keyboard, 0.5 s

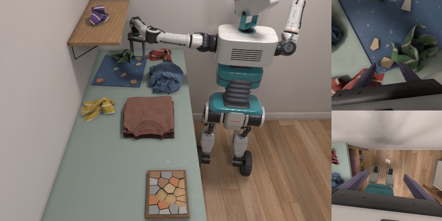R 538 685 1751, 0 100 0, 99 0 -12, 128. L -204 1018 1760, 0 100 0, -94 0 33, 80. Base. Camera 1060, 0 67 74, 100 0 0

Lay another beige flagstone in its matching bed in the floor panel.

L> a1 f17
